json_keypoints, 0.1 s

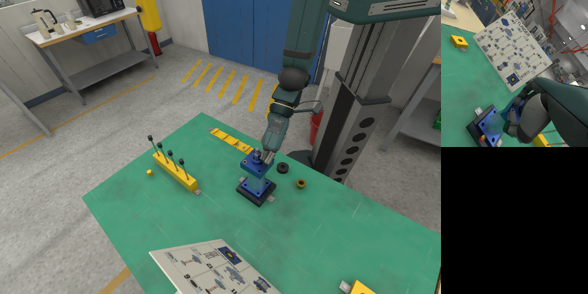R 404 432 158, 12 1 -99, 54 84 7, 7, tips 18 31 106, 18 63 108, 7 43 74. Base. Camera 514 822 645, 5 -69 -72, -99 4 -11
{"arm": {"points": [389.7, 430.8, 276.6, 396.6, 420.2, 156.5, 411.3, 442.9, 158.5], "thumb": [17.6, 31.1, 106.3], "index": [18.1, 63.2, 107.6], "middle": [6.7, 43.3, 73.7]}, "base": [0.0, 0.0, 0.000]}

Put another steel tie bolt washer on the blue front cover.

{"arm": {"points": [389.5, 431.2, 286.4, 396.5, 420.2, 166.4, 411.5, 443.3, 168.3], "thumb": [17.6, 31.2, 106.3], "middle": [6.7, 43.3, 74.0]}, "base": [-0.2, 0.0, 0.000]}
